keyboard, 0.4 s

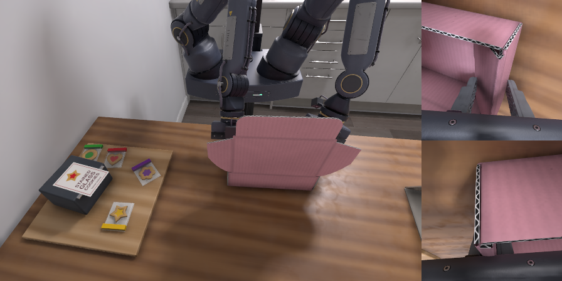R 32 539 420, -6 81 -58, 99 0 -10, 10. L 247 517 407, -35 88 -33, 93 34 -9, 42. Base. Camera 563, -3 72 69, 100 4 0

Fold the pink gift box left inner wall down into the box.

R> x1 L> d1 f7 s4 k7 q2 l7 x11
